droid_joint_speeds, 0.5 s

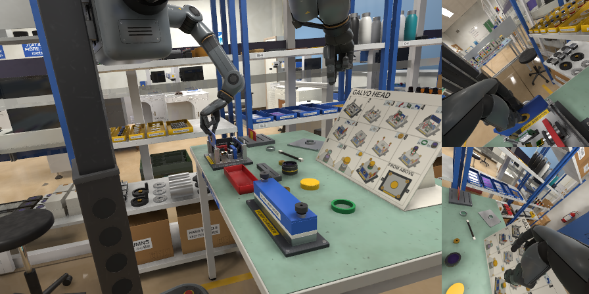R joints 24 91 -38 123 70 -42 22, 537 -299 321, -1 0 -100, 90 43 -1, 23, tips 17 19 124, 26 73 125, 6 44 75, -13 40 67. L joints 85 37 -127 89 -55 66 29, 340 135 134, -2 1 -100, 96 -28 -2, 0, tips 16 -40 123, 24 -54 124, 6 -54 124, -13 -42 56. Torso joints 861. Base. Camera -133 -853 377, 44 85 -28, 87 -48 -8

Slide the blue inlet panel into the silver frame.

[0.00, 0.00, 0.00, 0.00, 0.00, 0.00, 0.00, 0.76, 0.000, 0.000, 0.000, 0.000, 0.000, 0.000, 0.000, 0.000, 0.000, 0.000, 0.000, 0.000, -0.02, -0.01, 0.00, -0.02, 0.00, -0.01, -0.01, 1.00, 0.000, 0.000, 0.000, 0.000, 0.000, 0.000, 0.000, 0.000, 0.000, 0.000, 0.000, 0.000, 0.000, 0.000, 0.000, 0.000]
